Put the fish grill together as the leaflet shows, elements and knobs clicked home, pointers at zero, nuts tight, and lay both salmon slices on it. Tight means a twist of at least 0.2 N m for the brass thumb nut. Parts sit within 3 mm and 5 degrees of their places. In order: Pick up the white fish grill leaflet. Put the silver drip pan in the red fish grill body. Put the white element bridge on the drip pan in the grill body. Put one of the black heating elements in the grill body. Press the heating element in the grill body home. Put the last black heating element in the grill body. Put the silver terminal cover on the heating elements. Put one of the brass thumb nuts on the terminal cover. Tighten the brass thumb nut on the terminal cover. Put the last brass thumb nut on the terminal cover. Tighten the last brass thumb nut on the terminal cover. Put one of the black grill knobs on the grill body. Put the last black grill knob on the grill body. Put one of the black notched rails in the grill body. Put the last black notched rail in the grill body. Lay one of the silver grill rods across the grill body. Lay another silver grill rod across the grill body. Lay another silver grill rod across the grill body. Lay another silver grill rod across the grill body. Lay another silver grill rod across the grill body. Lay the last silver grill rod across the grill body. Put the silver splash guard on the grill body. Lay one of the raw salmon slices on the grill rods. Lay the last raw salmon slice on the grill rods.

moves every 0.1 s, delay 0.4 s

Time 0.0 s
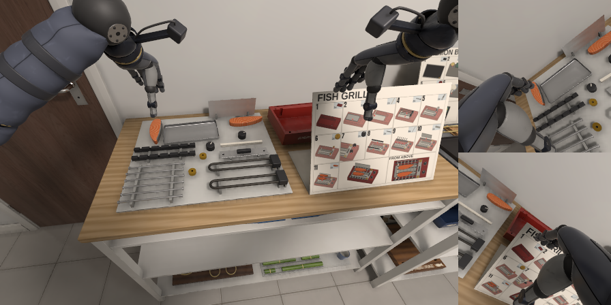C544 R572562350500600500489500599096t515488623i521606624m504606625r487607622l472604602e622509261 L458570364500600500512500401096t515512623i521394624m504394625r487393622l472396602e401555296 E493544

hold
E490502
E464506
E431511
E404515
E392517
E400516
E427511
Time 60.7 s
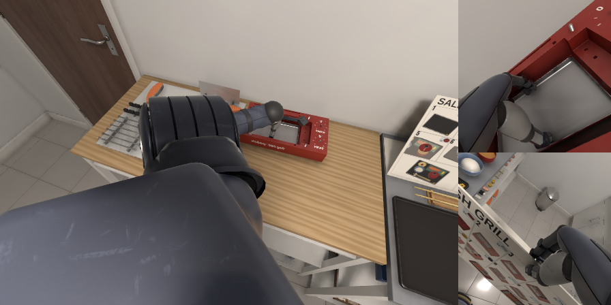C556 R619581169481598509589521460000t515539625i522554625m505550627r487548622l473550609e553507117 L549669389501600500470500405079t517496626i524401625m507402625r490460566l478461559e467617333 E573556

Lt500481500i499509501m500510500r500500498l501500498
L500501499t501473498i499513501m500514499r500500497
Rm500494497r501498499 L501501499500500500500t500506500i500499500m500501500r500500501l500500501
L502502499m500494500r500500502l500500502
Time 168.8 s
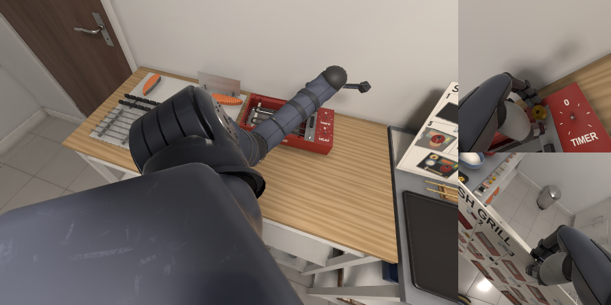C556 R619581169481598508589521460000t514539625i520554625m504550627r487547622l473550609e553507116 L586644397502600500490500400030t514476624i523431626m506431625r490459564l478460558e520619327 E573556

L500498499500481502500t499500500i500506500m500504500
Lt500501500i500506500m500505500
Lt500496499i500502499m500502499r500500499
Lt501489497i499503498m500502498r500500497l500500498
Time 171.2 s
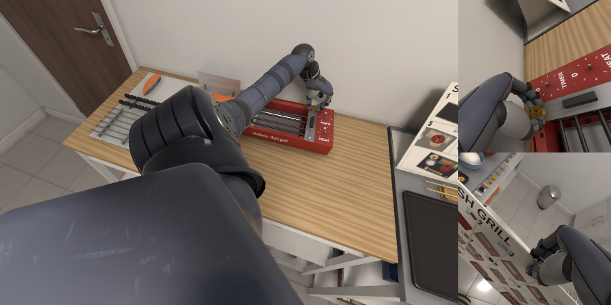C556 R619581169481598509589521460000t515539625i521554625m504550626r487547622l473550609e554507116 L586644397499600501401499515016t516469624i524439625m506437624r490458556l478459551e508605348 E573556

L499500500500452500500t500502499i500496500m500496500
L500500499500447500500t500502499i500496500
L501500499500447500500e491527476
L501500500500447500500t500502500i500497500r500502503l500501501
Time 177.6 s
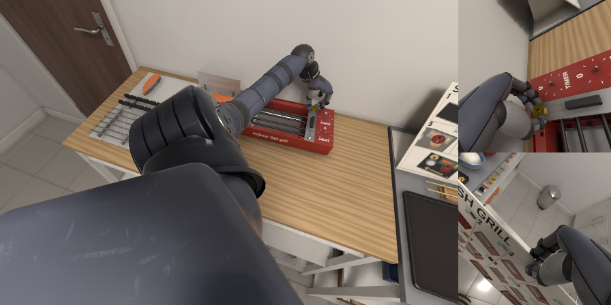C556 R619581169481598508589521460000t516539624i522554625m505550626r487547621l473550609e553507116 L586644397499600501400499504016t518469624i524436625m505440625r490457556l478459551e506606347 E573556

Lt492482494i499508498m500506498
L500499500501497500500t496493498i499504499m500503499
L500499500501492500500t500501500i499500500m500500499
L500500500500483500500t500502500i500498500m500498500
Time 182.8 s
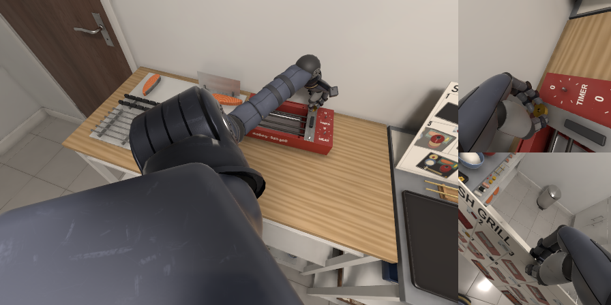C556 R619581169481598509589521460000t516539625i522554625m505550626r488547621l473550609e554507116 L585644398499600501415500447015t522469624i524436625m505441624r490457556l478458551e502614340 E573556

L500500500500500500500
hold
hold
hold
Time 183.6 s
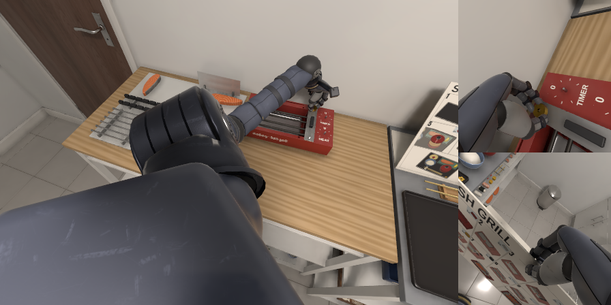C556 R619581169481598509589521460000t516539625i522554625m505550626r488547621l473550609e553507116 L585644398499600502416500446015t521469624i524436625m505441624r490457556l478458551e502615340 E573556

Lt503502499i500496500m500497500
Lt501503499i500495500m500496500
R500499499 L501500499t498506500i500495500m500492500r500501502l500501501
Rt499515494i499492497r500499500 Lt496505500m501492500r500500504l501502506
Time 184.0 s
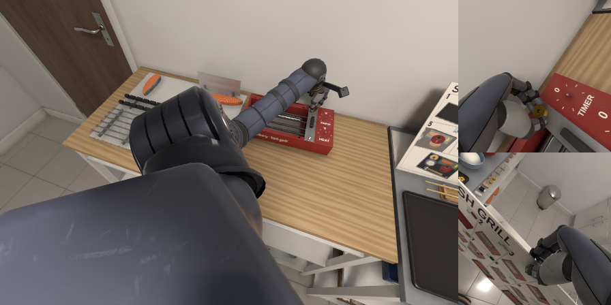C556 R619581169481598509589521460000t516539625i522554625m505550626r488547621l473550609e554507116 L586644397500600500430500429018t519470625i524436625m505439625r490457556l478458551e505617337 E573556

Lt496503500i499499500m501495500r500501504l500501504
R499499501 L498500501t497501500r500502506l500501503
Lt498501500r500502505l500500502
R500499501 Lt498500500r500501504
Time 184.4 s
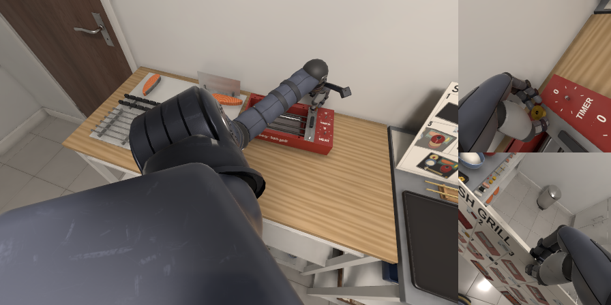C556 R619581169481598508589521460000t516539625i522554625m505550626r488547621l473550609e553507116 L586644397499600500430500429027t521474624i525431625m505434625r490457556l478459551e505617337 E573556

Lr500500502l501500502
L500499500t499500500r500500502
L500496500l500500502
L499491500l500500502
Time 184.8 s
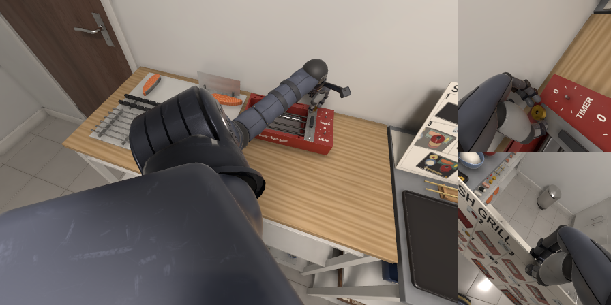C556 R619581169481598509589521460000t516539624i521554625m505550626r487547622l473550609e553507116 L586644397499600500430500429033t516477624i524429625m506429625r490459563l478460556e505617337 E573556

L496485500
L491482500500499500500
L476487499500497500500
L462493500500495500500
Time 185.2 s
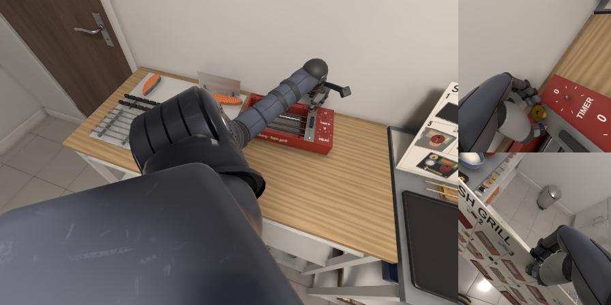C556 R619581169481598509589521460000t516539624i521554625m505550626r487547622l473550609e553507116 L586643397499600500430499429033t515477624i524429625m506429625r490460566l478460558e505616337 E573556

L452498500500494500500
L447502500499494500500
L446505500499493500500
L446505500500493500500
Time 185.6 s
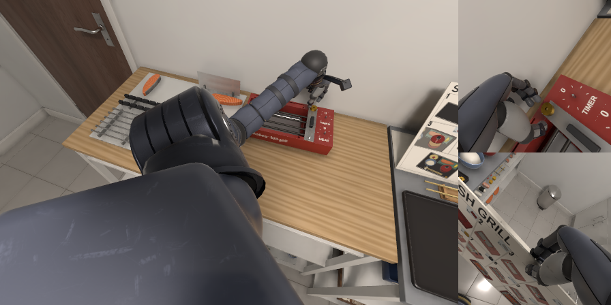C556 R619582169481598508589521460000t516539624i521554625m504550626r487547622l473550609e553507116 L581637397499600500432500427033t515477624i524429625m506429625r490460566l478460559e501616338 E573556

L446505500500493501500
L446504500500493501500
L446504500499494500500
L446505500499494500500
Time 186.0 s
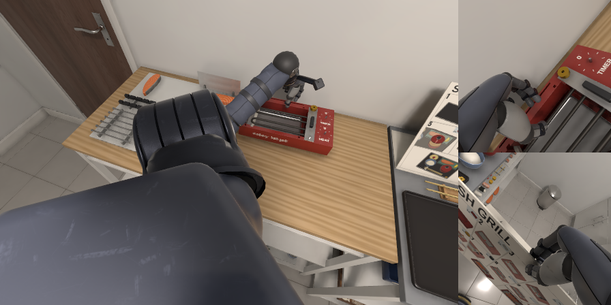C556 R619581169481598508589521460000t516539624i521554625m504550626r487547622l473550609e554507116 L559637397500600500439500421033t515477624i524429625m506429625r490460566l478460559e485620334 E573556

L447505500500493501500
L447504500500493501500
L446504500500493501500
L446505500500493500500
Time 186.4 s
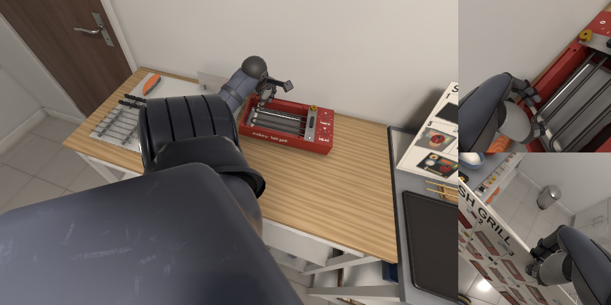C556 R619581169481598509589521460000t516539624i521554625m505550626r487547622l473550609e554507116 L532639397500600500448500414033t515477624i524429625m506429625r490460566l478460559e465623323 E573556

L446505500500494500500
L446504500499494501500
L447504500500493501500
L447504500500493500500
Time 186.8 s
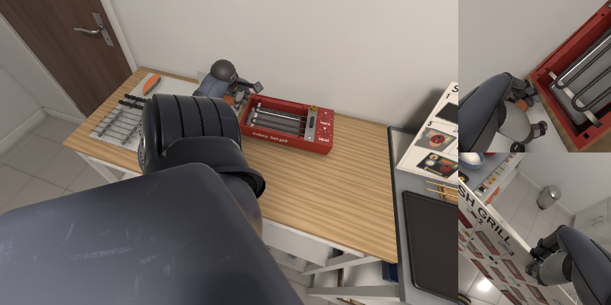C556 R619581169481598509589521460000t516539624i521554625m505550626r487547622l473550609e553507116 L508641397500600500458500409033t515477624i524429625m506429625r490460566l478460559e454622312 E573556

L446505500500493500500
L446505500500493500500
L446505500500493500500
Rt498514495r500498499 L446504500500493500500e490494489
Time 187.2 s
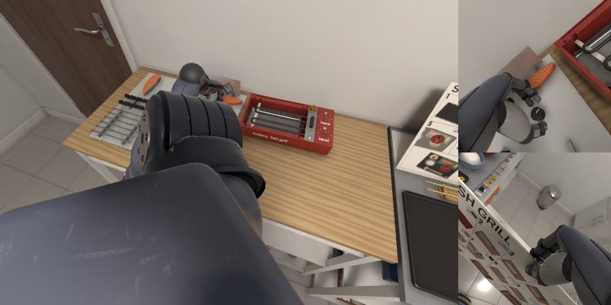C556 R619581169481598509589521460000t516539624i521554625m505550626r487547622l473550609e554507116 L484643396500600500467500406033t515477624i524429625m506429625r490460566l478460559e446620303 E573556

L447504500500493501500e491494492
L451504500500494501500e490493494
L461503500500495500500e492494496
L473502500500497500500
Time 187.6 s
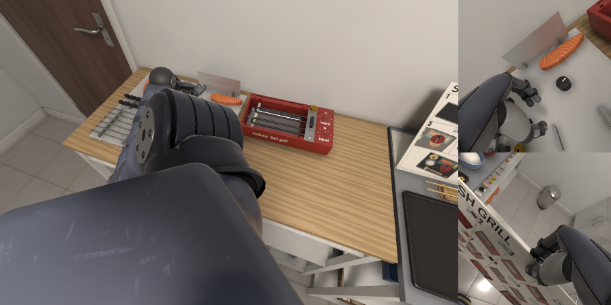C556 R619581169481598509589521460000t516539624i521554625m505550626r487547622l473550609e554507116 L463645397500600500476500403033t515477624i524429625m506429625r490460566l478460559e441618299 E573556

L486501500
hold
L500500500500499501500
hold
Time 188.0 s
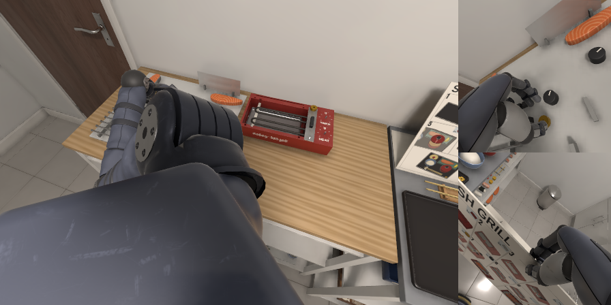C556 R619581169481598509589521460000t515539625i521554625m504550626r487547622l473550609e554507116 L442646396500600500485500401033t515477624i524429625m506429625r490460566l478460559e437615296 E573556

hold
hold
hold
hold
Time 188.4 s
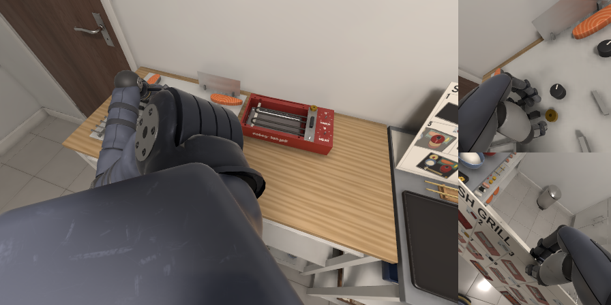C556 R619582169481598509589521460000t515539625i521554625m504550626r487547622l473550609e554507116 L439647396500600500486500401033t515477624i524429625m506429625r490460566l478460559e436614295 E573556

L501500501
hold
hold
hold
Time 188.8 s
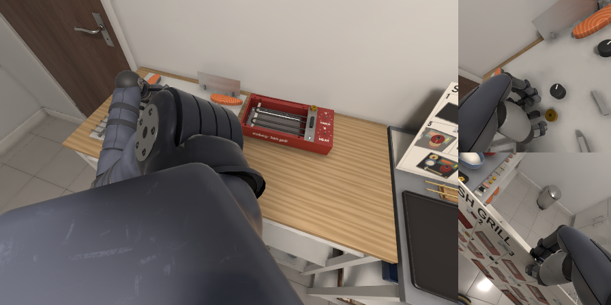C556 R619582169481598509589521460000t515539625i521554625m504550626r487547622l473550609e554507116 L439647396499600500487500401033t515477624i524429625m506429625r490460566l478460559e436615295 E573556

L500510500
L500519500500500499500
L500521500
L501519500
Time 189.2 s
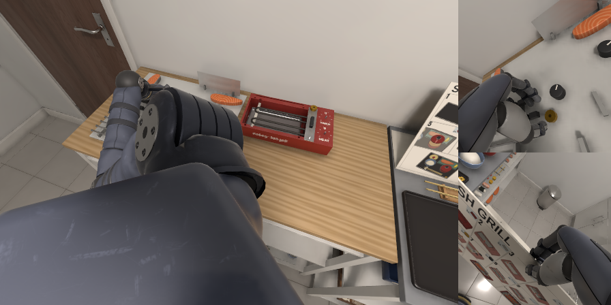C556 R619582169481598509589521460000t515539625i521554625m504550626r487547622l473550609e554507116 L439647397499600500487500401033t515477624i524429625m506429625r490460566l478460559e437615296 E573556

L500517500
L500513500t500496500i500504500m500503500
L500507500i500505500m500504500
L500503500t500496500i500505500m500504500
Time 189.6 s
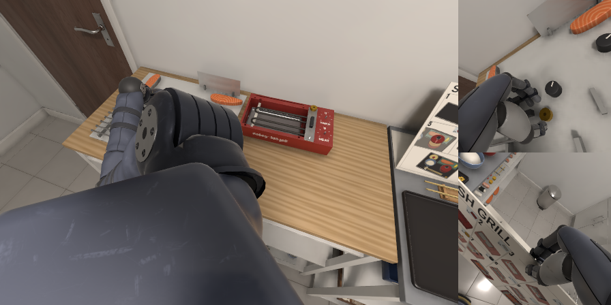C556 R619582169481598509589521460000t515539625i521554625m504550626r487547622l473550609e554507116 L439653397500600500487500401033t515477624i524429625m506429625r490460566l478460559e438616295 E573556

Lt500496500i500505500m500504500
Li500505500m500504500
Lt500496500i500505500m500504500
Lt500501500i500500499m500504500
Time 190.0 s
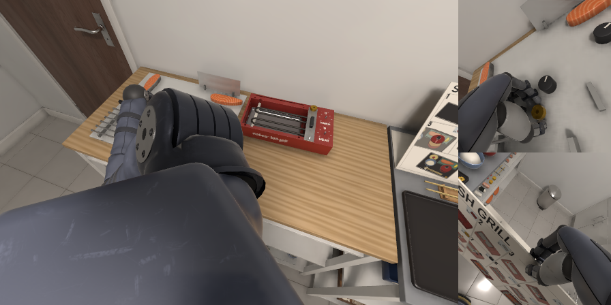C556 R619582169481598509589521460000t515539625i521554625m504550626r487547622l473550609e554507116 L439659396500600500487500401027t515474624i524433625m506432625r490460566l478460559e440618294 E573556

Lt500499500i500502499m501500500
Lt501493498i499504499m500501499r500500499l501500499
Lt501487497i499507499m500503499r500500497l501500497
Lt501489498i499506499m500504499
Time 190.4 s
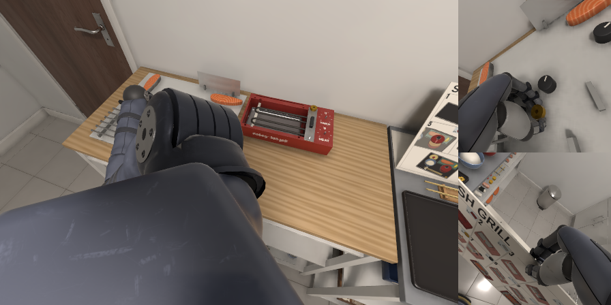C556 R619582169481598509589521460000t515539625i521554625m504550626r487547622l473550609e554507116 L439659396500600500487500401021t515472624i524437626m506436625r490460566l478460559e440618294 E573556

L500499500t501490497r500500497l501500497
L500496500t501490497i499507498m500505498r500500497l500500498
L499491500l500500498
L499484501r500500497l500500498
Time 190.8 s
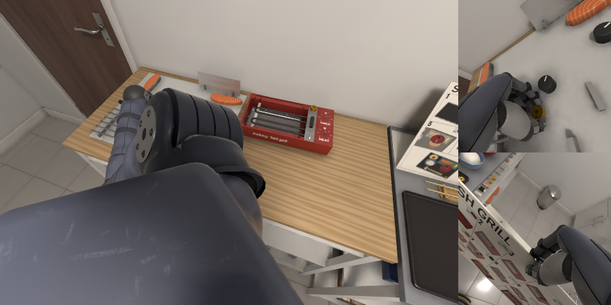C556 R619582169481598509589521460000t515539625i521554625m504550626r487547622l473550609e554507116 L439659396500600500487500401019t515471624i524438626m506437625r490460565l479460558e440618294 E573556

L502478500t502489497l500499498
L512473497500499500500r500499497l500499498
L524472494500498500500t502488497m499505498r500499497l500499498
L537481490500497500500t502487497i499507498m499506498l500499498
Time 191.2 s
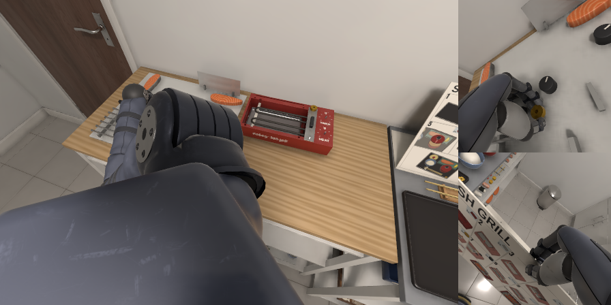C556 R619581169481598508589521460000t515539625i521554625m504550626r487547622l473550609e554507116 L439657396500600500487500401018t515471624i524438626m507437625r490460561l479460555e439617294 E573556

L548490488500497500500t502486496i499508497r500499498e517514496
L553495487500497500500m500506497
L553496487499496500500r500499499
Rr501498498 L552496487499496500500i498507498r499498499
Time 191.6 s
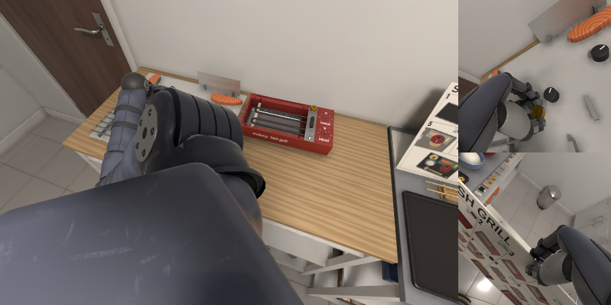C556 R619581169481598508589521460000t515539625i521554625m504550626r487547622l473550609e554507116 L445646395500600500488500401018t515471624i524438626m506437625r490459558l478459552e438616294 E573556

L552495487500496500500
L552495486500496499500
L553496486499497499500
L553496487499497500500
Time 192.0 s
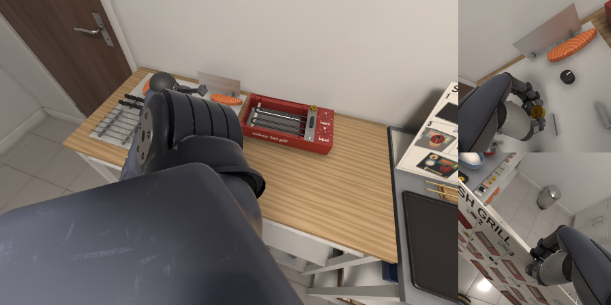C556 R619582169481598508589521460000t515539625i521554625m504550626r487547622l473550609e553507116 L467643389500600500494500400018t515470624i525439625m506437625r490458556l478459551e446622293 E573556

L552495488500496500500e517505516
L552495487500496500500e516503519
L551495486500497500500e527506517
L552495487499497500500e541509511
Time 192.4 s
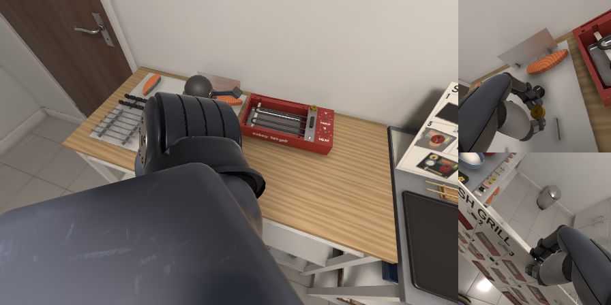C556 R619581169481598508589521460000t515539625i521554625m505550626r488546621l473550609e554507116 L490641383500600500500500400018t515470624i524438626m506437624r489457556l478458551e457628295 E573556

L553496487499496500500e546508509
Rt498515494r500499500 L553496487500496499500
L552495486500497499500
L552495486499497500500
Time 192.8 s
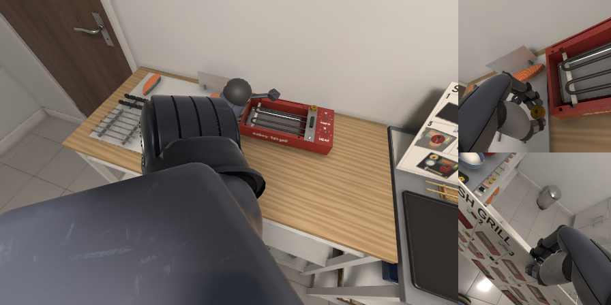C556 R619581169481598508589521460000t515539625i521554625m505550626r488546621l473550609e554507116 L514638377500600501506501400018t515470624i524438626m506437624r489457556l478458551e468631302 E573556

L552495487499496500500e541497512
L553495487500496500500e539494511
L552496487500496500500e542493505
L551498487500497499500e542492499
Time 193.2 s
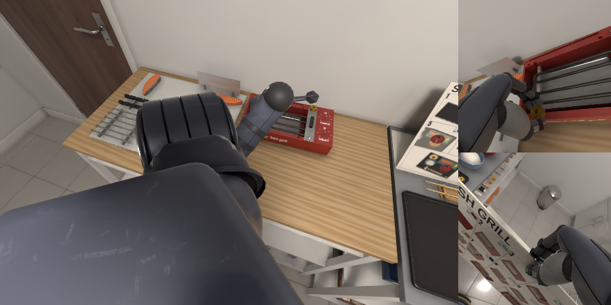C556 R619582169481598509589521460000t515539624i521554625m504550626r487547621l473550609e553507116 L537637372500600500512500401018t515470624i524438626m506437624r489457556l478458551e487633305 E573556

L546501488500497499500e537492496
L531510491
L514517496
L504512499
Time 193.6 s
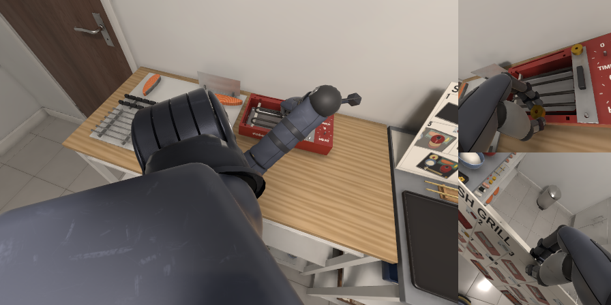C556 R619581169481598508589521460000t515539624i521554625m504550626r487547621l473550609e553507116 L560635365500600500518500402018t515470624i524438626m506437624r489457556l478458551e506631309 E573556

hold
L499500500
L499500500500499500500
hold
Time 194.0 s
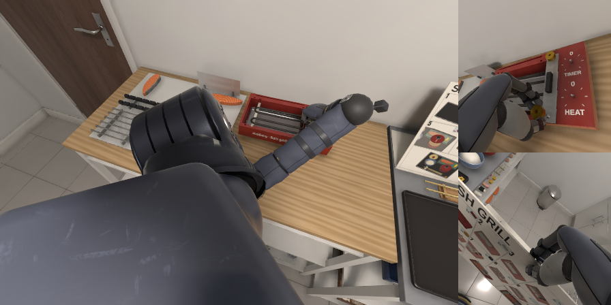C556 R619582169481598509589521460000t515539624i521554625m504550626r487547621l473550609e553507116 L575639362500600500521500402018t515470624i524438626m506437624r489457556l478458551e516629307 E573556

hold
hold
hold
hold
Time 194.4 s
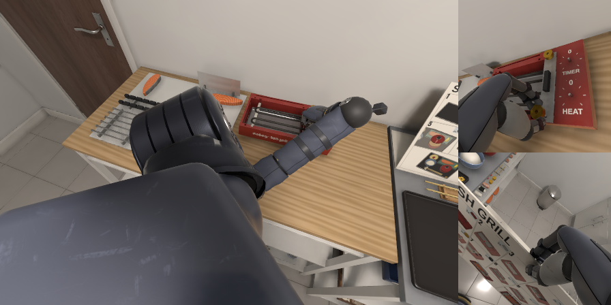C556 R619581169481598509589521460000t515539624i521554625m504550626r487547621l473550609e553507116 L575639362500600500522500402018t515470624i524438626m506437624r489457556l478458551e516629306 E573556

hold
hold
L499504500500500499500
L500509499500500498500
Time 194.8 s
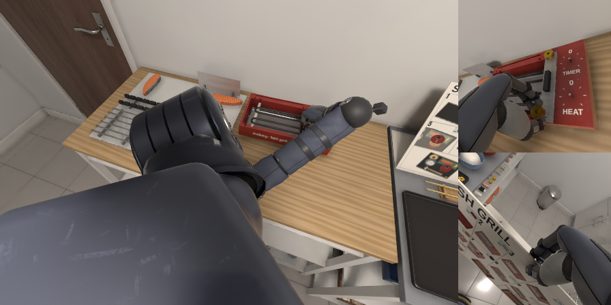C556 R619581169481598509589521460000t515539624i521554625m504550626r487547621l473550609e554507116 L575639362500600500522500402018t515470624i524438626m506437624r489457556l478458551e516629306 E573556

L500510499
L500508500
L500505500
hold
